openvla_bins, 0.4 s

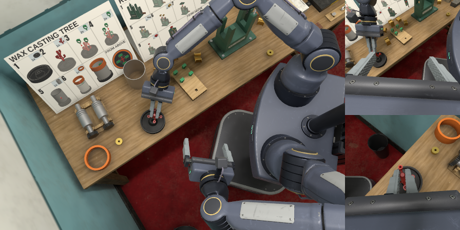R -67 -4 985, -17 81 56, -98 -21 0, 11. L 99 92 773, -3 -60 80, 98 15 15, 110. Base. Camera 1873, -2 -27 -96

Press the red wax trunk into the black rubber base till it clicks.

117 126 133 111 137 125 0 128 128 128 128 128 128 255 128 128 128
